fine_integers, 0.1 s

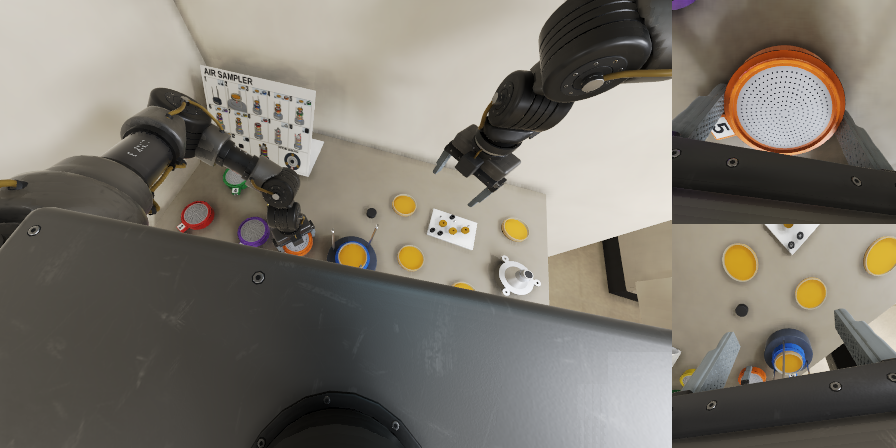R 440 -200 318, 0 0 -100, -69 -73 0, 98. L 329 192 18, 0 0 -100, 66 -76 0, 105. Base. Camera 108 11 750, 39 8 -92, 20 -98 0
44011,-19956,31831,-29169,11602,28,9779,32895,19225,1805,-29421,-10986,-67,10507,0,0,0

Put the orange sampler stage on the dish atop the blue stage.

44016,-19958,31833,-29168,11601,28,9779,32906,19228,2392,-29432,-10997,-69,9509,0,0,4
